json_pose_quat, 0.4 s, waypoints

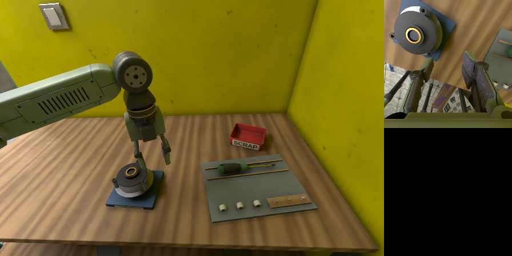R 662 75 148, 0 0 -100, 64 -76 0, 54. Base. Camera 359 -165 511, 75 30 -58, 33 -94 -6
{"arm": {"position": [0.662, 0.075, 0.148], "rotation": [0.001, 0.939, 0.343, 0.001], "gripper": 0.054}, "base": [0.000, 0.000, 0.000]}

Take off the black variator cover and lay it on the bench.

{"arm": {"position": [0.646, 0.156, 0.139], "rotation": [0.000, 0.933, 0.359, 0.000], "gripper": 0.053}}
